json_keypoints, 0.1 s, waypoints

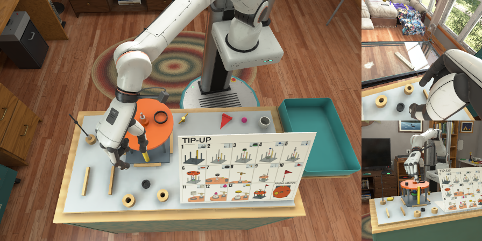R 646 -585 227, 24 14 -96, 60 -80 3, 30, tips 22 31 177, 22 102 178, 9 62 105, -14 57 94, -30 55 85. Camera 920 -484 892, -48 9 -87, 20 98 -1
{"arm": {"points": [617.7, -602.6, 342.2, 631.2, -565.5, 226.2, 660.8, -605.2, 227.5], "thumb": [21.5, 31.3, 176.8], "index": [21.5, 102.2, 178.4], "middle": [9.1, 62.0, 105.2], "ring": [-13.9, 57.4, 93.8], "little": [-30.1, 55.1, 84.9]}}

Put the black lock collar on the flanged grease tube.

{"arm": {"points": [638.9, -612.4, 268.6, 647.6, -574.0, 152.7, 680.6, -609.8, 153.6], "thumb": [21.4, 31.7, 176.8], "index": [21.4, 101.7, 178.4], "middle": [9.2, 61.9, 104.2], "ring": [-14.0, 57.5, 93.1], "little": [-29.7, 55.1, 84.9]}}
